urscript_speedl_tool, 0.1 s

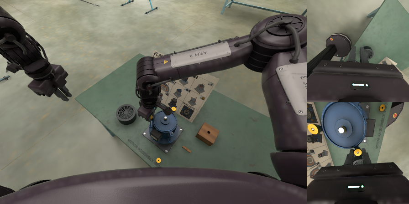R -14 523 274, 0 100 0, -54 0 -84, 24. L -358 399 302, 0 100 0, 17 0 99, 12. Base. Camera 1481, 0 82 57, 100 0 0

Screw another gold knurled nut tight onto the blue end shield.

speedl(in_tool([0.000, 0.000, 0.000, 0.00, 0.00, 1.95]), a=5) # right
rq_move(219) # right
speedl(in_tool([0.000, 0.000, 0.000, 0.00, 0.00, 0.00]), a=5) # left
rq_move(227) # left
set_base([0.000, 0.000, 0.00])
